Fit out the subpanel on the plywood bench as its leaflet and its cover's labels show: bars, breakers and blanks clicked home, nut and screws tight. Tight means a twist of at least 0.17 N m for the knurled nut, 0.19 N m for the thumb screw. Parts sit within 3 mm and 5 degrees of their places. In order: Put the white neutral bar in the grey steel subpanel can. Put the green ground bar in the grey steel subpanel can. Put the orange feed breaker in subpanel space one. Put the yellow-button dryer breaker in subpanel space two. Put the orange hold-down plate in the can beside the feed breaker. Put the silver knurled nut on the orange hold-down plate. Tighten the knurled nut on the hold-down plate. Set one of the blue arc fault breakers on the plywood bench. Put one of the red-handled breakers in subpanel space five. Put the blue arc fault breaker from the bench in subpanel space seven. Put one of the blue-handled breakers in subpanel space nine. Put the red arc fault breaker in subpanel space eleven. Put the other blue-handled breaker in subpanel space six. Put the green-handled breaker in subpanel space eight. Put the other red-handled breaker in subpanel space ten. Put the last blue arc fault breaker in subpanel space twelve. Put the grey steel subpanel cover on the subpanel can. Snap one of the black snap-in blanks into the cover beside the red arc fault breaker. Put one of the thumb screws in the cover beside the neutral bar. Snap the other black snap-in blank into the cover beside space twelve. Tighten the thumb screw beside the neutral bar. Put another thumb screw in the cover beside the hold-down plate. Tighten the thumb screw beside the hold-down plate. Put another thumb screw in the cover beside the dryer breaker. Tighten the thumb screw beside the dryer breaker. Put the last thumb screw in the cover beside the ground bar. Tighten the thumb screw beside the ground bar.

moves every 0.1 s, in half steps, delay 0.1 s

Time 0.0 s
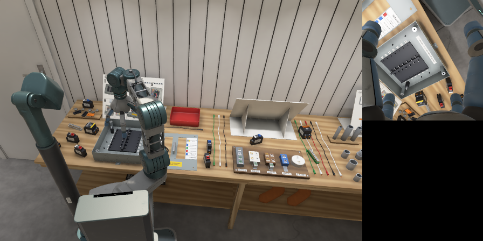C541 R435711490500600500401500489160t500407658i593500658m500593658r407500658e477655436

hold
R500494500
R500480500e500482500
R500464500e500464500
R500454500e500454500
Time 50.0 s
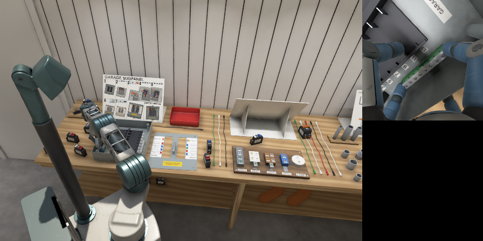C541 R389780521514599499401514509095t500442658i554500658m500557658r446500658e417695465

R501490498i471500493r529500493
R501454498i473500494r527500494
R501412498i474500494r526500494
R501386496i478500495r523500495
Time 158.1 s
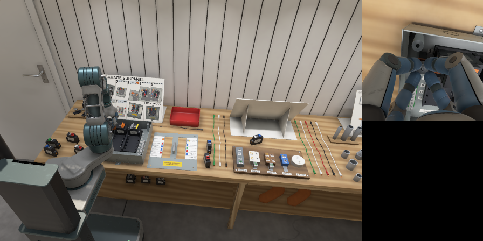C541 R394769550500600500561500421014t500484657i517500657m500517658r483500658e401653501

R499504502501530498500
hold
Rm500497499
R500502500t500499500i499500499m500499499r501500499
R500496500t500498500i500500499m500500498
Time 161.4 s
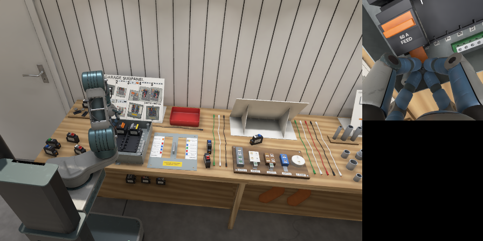C541 R394769551500600500400500490013t500484658i516500657m500516657r484500657e405657498

R500506500500614500500m500500501
R498506499500616500500r499500501
R500506500500616500500i501500501
R500506500500614500500e500504503
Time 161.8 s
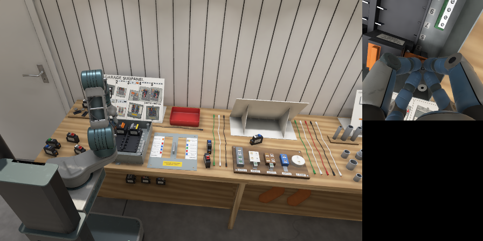C541 R394769551501600500426500567013t500484658i516500657m500516657r483500658e404655498

R500506500499614502500
R500506500499614502500
R499506502500616500500m500501500
R499506502500616500500i502500501
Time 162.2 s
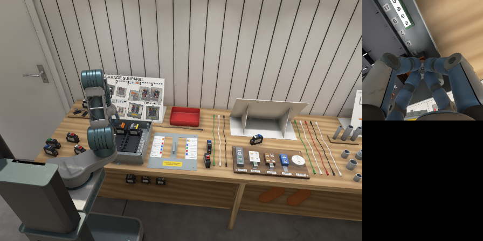C541 R394769551500600500500500600014t500483658i515500657m500516658r483500658e404655499

R500506500500614500500r501500499
R499506502500614500500
R499506502500614500500
R499506502500614500500
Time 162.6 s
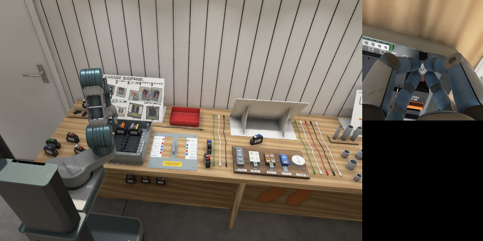C541 R394769551500600500574500568014t500483658i517500658m500517658r483500658e403654500

R500504500500616500500m500499500e498500503
R500504500500616500500r502500500
R500504500500614500500r502500499
R499504502500614500500r502500499
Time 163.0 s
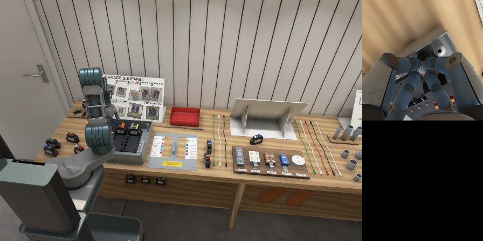C541 R394769550500600500600500491014t500484658i518500658m500517658r483500658e402653500

R499504502500616500500t500501499i499500500
R499504502500616500500m500498499r503500499
R499504502500610500500
R499504502500572500500t500501500
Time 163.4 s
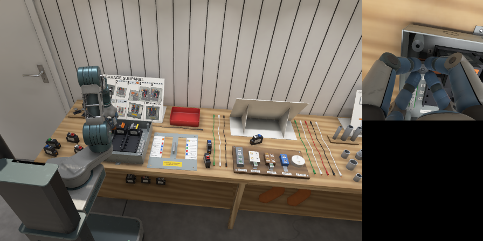C541 R394769550500600500561500420014t500484657i518500658m500517658r483500657e400652501

R500504500500530500500i498500499
Rm500497499
hold
Rt500498500i500500499m500500499r500500499
R499496502e507502495
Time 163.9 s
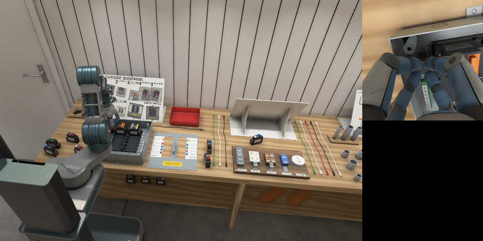C541 R394769550500600500550500413014t500484657i517500658m500517658r483500657e400652501

R499490502500496500500t500501500i498500499m500498499r502500500
R500490500500458500500t500501500i497500499r502500500
R500494500500416500500t500505498i491500496m500491496r508500497
R500498500500394500500t500501500i500500501m500500501r499500500
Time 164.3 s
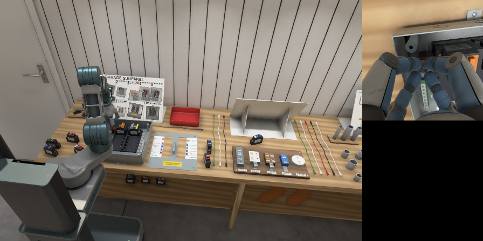C541 R393768550500600500567500426013t500484657i516500657m500516657r485500657e401652499

R502500501500388500500t500500501i502500501r498500501
R500502500500386500500t500498501
R500500500500388500500
R500500500500388500500m500501500
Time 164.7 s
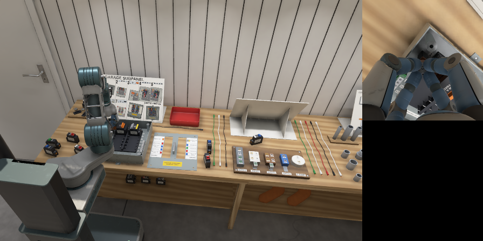C541 R394768551500600500600500499012t500484657i516500657m500515657r484500657e402653499

R500500500499388502500
R500500500499388502500
R500500500500388500500
R500500500500388500500e509508495
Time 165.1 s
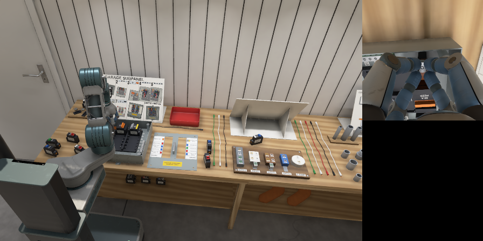C541 R394768551500600500568500574013t500484657i516500657m500516657r484500657e403654499

R500500500500388500500
R501500498502388501500
R500500500500388500500
R500500500500388500500
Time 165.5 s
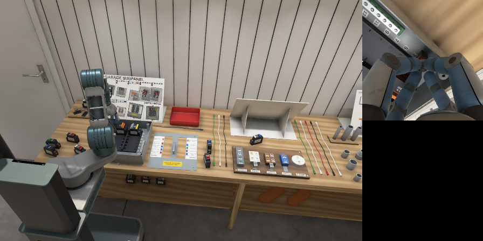C541 R394768551500600500491500600013t500484657i516500657m500516657r484500657e404655498

R500500500500388500500
R500500500500388500500
R500500500500388500500
R500500500500388500500
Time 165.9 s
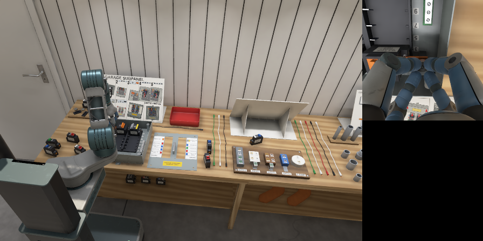C541 R394768551500600500420500560013t500484657i516500657m500516657r484500657e405655497

R500500500500388500500
R500500500500388500500
R500502500500392500500e505508494
R500508500500430500500
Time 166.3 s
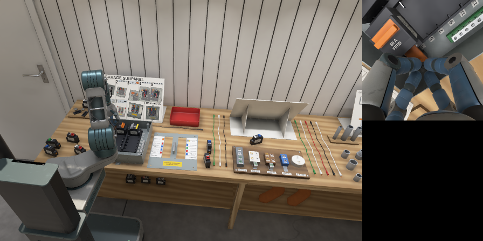C541 R394768551500600500402500482013t500484657i516500657m500516657r484500657e406656497

R500512500500478500500
R500510500500536500500
R500506500501586498500
R500506500500610500500
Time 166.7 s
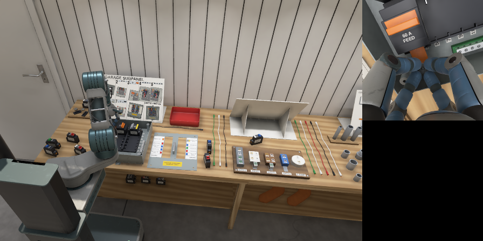C541 R394769551500600500402500480013t500484657i516500657m500516657r484500657e405657497

R500506500500614500500
R500506500500614500500
R500506500500616500500
R500506500500616500500
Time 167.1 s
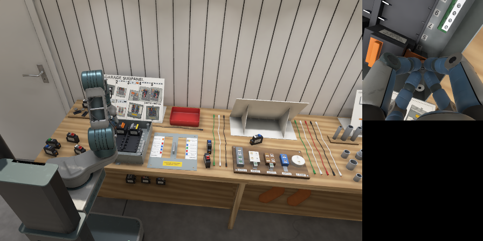C541 R394769551500600500419500559013t500484657i516500657m500516657r484500657e404656498

R500506500499614502500
R499506502499614502500e501504506
R499506502500614500500m500501501
R500506500500614500500
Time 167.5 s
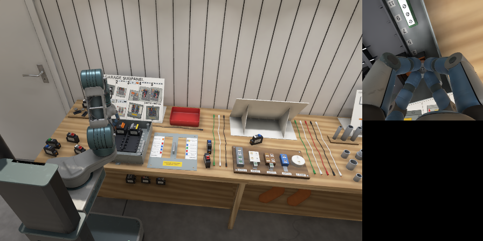C541 R394769551500600500489500599013t500483657i516500657m500516657r484500658e404655499

R499506502500616500500
R499506502500616500500
R500506500500614500500t500501500i499500501
R499506502500614500500
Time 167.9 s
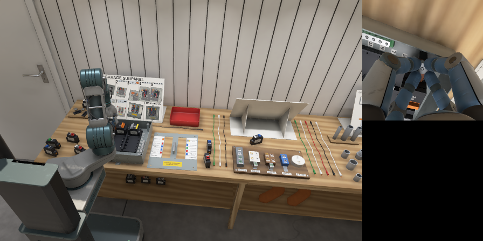C541 R394769551500600500567500575014t500483657i516500657m500517658r483500658e403654499

R499506502500614500500m500499500e499500504
R500506500500614500500
R500506500500616500500
R500506500500616500500t500501500m500499499
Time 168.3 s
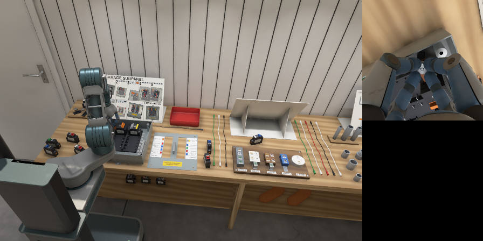C541 R394769551500600500600500501014t500483658i516500658m500517658r483500658e402654500

R500506500500614500500i501500500
R500506500500614500500m500498499
R497506500500610500500t500501500m500498499r502500499
R497506500500574500500
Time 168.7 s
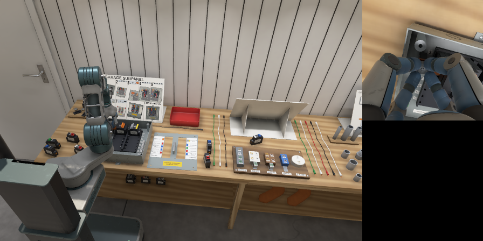C541 R394769551500600500568500427014t500484658i516500658m500517658r483500658e401652501

R500506500500530500500
R500506500m500497499
hold
Rt500497500i503500500m500499499r499500500
R500498500i503500499m500499498r499500499
R500492500500496500500t500499499i501500499m500497498r502500499
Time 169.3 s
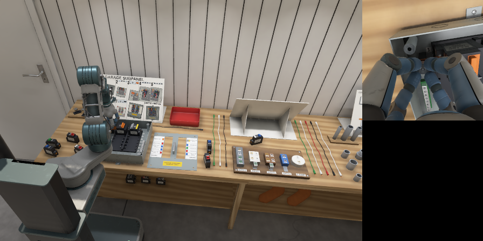C541 R394769551500600500550500414015t500483658i517500658m500518658r483500657e400652501

R500490500500460500500i499500499r502500499
R500494500500416500500t500506498i491500497m500493497r508500497
R500500500500392500500t500507497i489500496m500491496r509500496e512508494
R500500500500388500500t500501500i498500500m500499500r502500500
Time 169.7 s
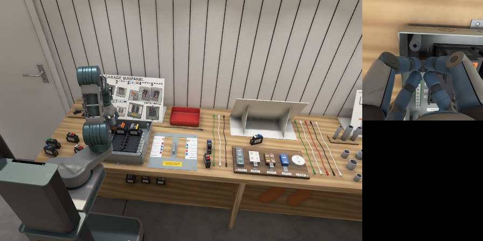C541 R394768551500600500581500441008t500485656i514500656m500513655r487500655e402653499

R501500498500388500500t500505497i491500495m500491496r510500495
R499500502500388500500t500497502i504500502m500505503r495500502
R499500502500388500500
R500500500499388502500
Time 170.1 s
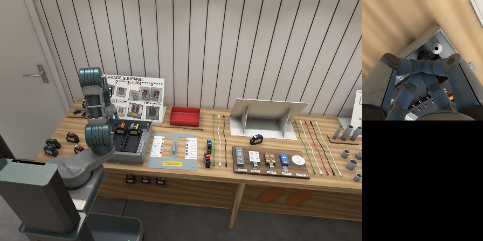C541 R393768551500600500598500520007t500486656i513500656m500513656r487500656e403653499

R501500498499388502500m500502501
R500500500500388500500r499500501
R500500500500388500500
R500500500500388500500
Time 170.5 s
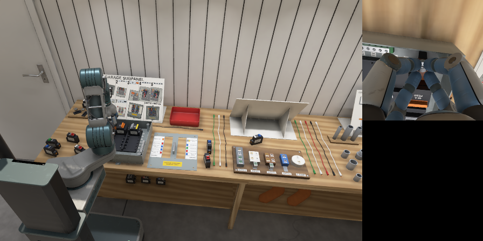C541 R394768551500600500551500586012t500484657i516500657m500516657r484500657e404654498

R500500500500388500500
R500500500500388500500
R500500500500388500500e508508493
R500500500500388500500
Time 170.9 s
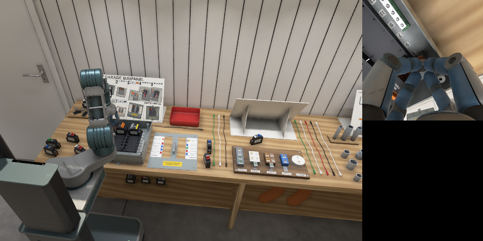C541 R394768551500600500471500596012t500484657i516500657m500516657r483500658e404655498

R501500498500388500500
R500502500500388500500
R500502500500388500500
R500500500500388500500
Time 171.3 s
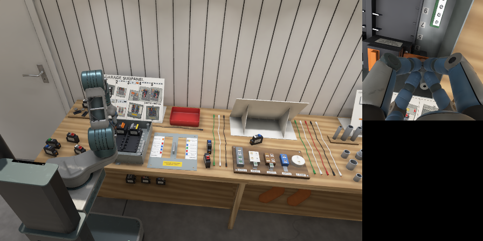C541 R394768551500600500410500543012t500484657i516500657m500516657r483500658e405656497

R498498499500386500500
R499500502500392500500
R500508500500430500500
R500516500500474500500
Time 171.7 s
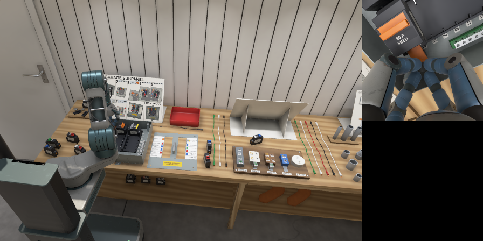C541 R394768551500600500406500466012t500484657i516500657m500516657r483500658e405657497

R500514500
hold
R500508500500500500500t500505498i493500497m500492496r508500496
hold
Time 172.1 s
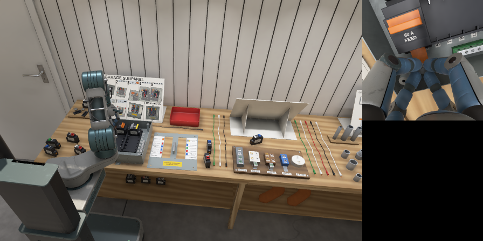C541 R394769551500600500408500461011t500485657i515500657m500515657r484500657e405657498

R500510500
R500512500
R500516500t500504498i493500497m500493497r506500497
R500518500
R500520500t500505497i491500496m500491496r508500496
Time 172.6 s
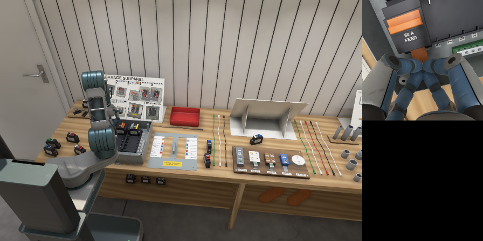C541 R394769551500600500408501461007t500486656i514500656m500513656r488500655e405657498

Rt500506497i490500495m500490495r509500496
Rt500507497i489500495m500489495r510500496
Ri489500494m500489494r510500495
Rt500507497i489500494m500488494r510500495
Ri487500493m500487493r512500493
Rt500508496i486500493m500486493r513500493
R500520500499518502500i485500492m500485492r514500492
R500520500499554502500t500509495i484500491m500484491r515500491
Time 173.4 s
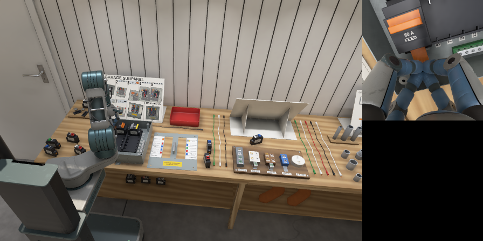C541 R394769551500600501406500465003t500489655i512500655m500511655r490500654e405657498

R500520500498582499500t500510495i483500490m500483490r516500491e498512509
R500520500498594499500t500510494i482500489m500482489r517500490e498510509
R500520500500596500500t500511494i481500489m500481489r518500489
R500520500499596502500t500512493i480500488m500480488r519500488
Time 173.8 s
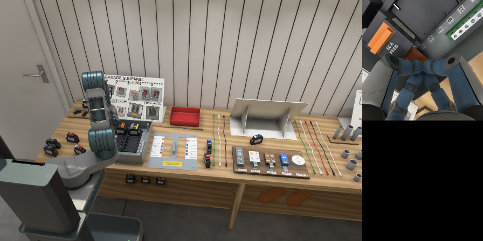C541 R394769551501600501404500528003t500489655i512500655m500511655r490500654e405657498

R500520500499596502500i479500487m500479487r520500487
R500520500497596500500t500513492i478500486m500478486r521500486
R500520500498594499500t500514492i477500485m500477485r522500486
R497520500498594499500t500515491i476500484m500476484r523500484
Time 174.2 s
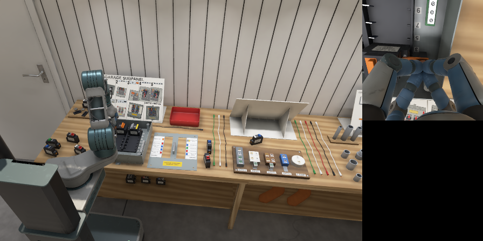C541 R394769551500600500444500583003t500489655i512500655m500511655r490500654e405656499

R497520500499596502500i475500483m500475483r524500484
R499520502499596502500t500516490i474500482m500474482r525500483
R497520500500594500500t500517490i473500482r526500482
R497520500500594500500t500517489i472500480m500472480r527500481
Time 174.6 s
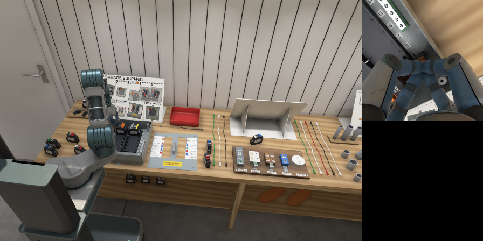C541 R394769550500600500509500600003t500489655i512500655m500511655r490500654e404655499

R499520502499596502500e500508510
R499520502499596502500t500519488i470500478m500471478r529500479
R499520502499596502500m500470477r529500478
R498520503499596502500t500520487i468500477m500469477r530500477
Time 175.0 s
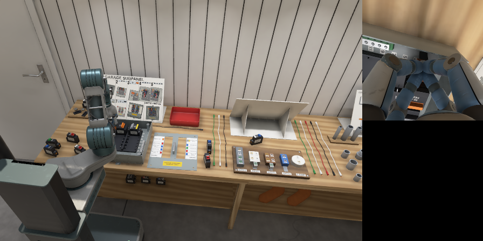C541 R394769550500600500571500571003t500489655i512500655m500511655r490500654e404655499

R498520503500596500500i468500475m500468475r531500476
R498520503500594500500t500521486i467500475m500467475r532500475
R498520503500596500500t500522485i466500473m500466473r533500474
R498520503499596502500
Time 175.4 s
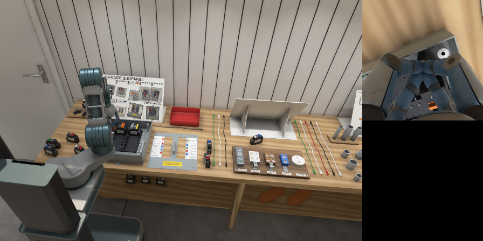C541 R394769550500600500600500510002t500489654i511500655m500510654r490500654e402654500

R499520502499580502500t500523484i465500472m500465472r534500472
R499520502500544500500i465500471m500465471r535500471
Rt500524483i464500470m500464470r536500470
R500502503500500500500i463500469m500463469r537500469
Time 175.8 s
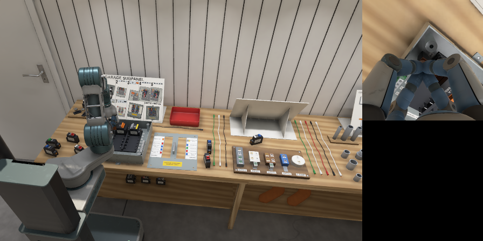C541 R394769550500600500597500476002t500489654i511500655m500510654r490500654e402653500

Rt500525482i462500468m500463468r537500468
hold
hold
hold
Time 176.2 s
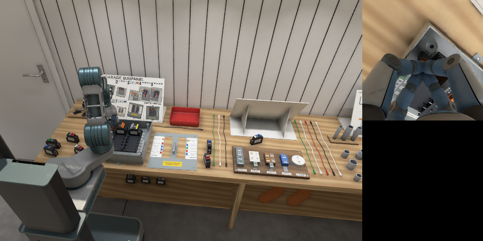C541 R394769550500600500598500478002t500489654i511500655m500510655r490500654e402653500

R499504504500496500500
R499504504500492500500t500520487i469500476m500469476r531500476
R499502504t500504496i489500492m500490492r510500492
R499498504500498500500t500491502i508500501m500508501r492500501
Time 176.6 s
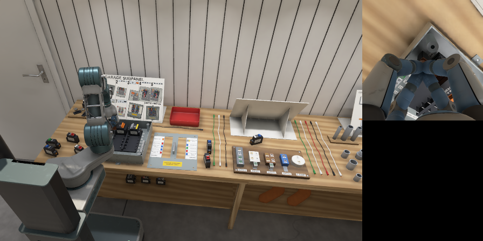C541 R394769550500600500598500481002t500489654i511500655m500510654r490500654e402653500

R499484504t500485503i516500503m500516503r484500503
R500470503i515500504
R501476498
Rm500504501r496500501
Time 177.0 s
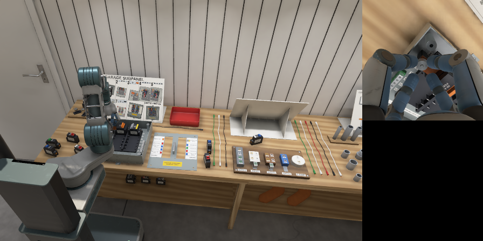C541 R394765551500600500598500482031t500474657i525500657m500525657r475500657e402652498

Ri501500500
hold
R496496502502498501500t500494500i506500500m500506500r494500500
R483474515503492502500t500486500i515500500m500515500r485500500
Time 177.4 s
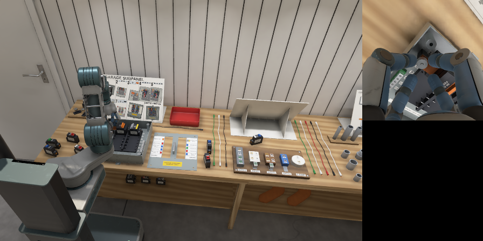C541 R394765551500600500598500482035t500473657i527500658m500527658r473500657e402652498

R468454531503484502500t500487500
R445464550508470503500r491500500
R424488567511460506500
R416500574511456506500m500501500
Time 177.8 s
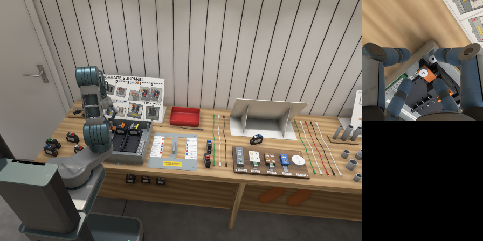C541 R382758561496600505600504503061t500460657i540500658m500540658r460500657e398652500

R415502575512456504500
R416500574515456504500
R416500574515458504500
R416500574515458504500
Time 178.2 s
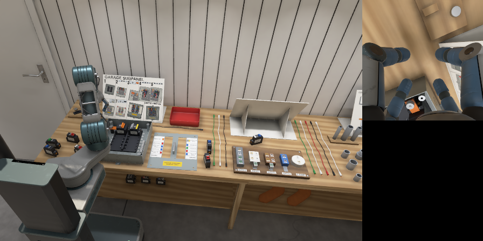C541 R364758577491599511594505535061t500460657i541500658m500540658r460500657e389657510

R416502576516458502500
R422502579516460502500
R428500584514468501500
R441500594509482502500
